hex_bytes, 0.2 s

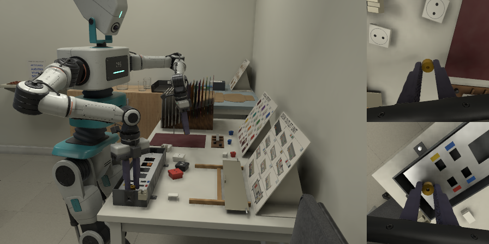R -176 521 1042, 1 100 0, 77 0 63, 24. L 21 467 1553, 16 99 4, -19 0 98, 24. Base. Camera 579, 0 26 97, 100 -1 0

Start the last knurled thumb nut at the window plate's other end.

800800800800800800FFFA016C87AA7D97EF753FFF800800800
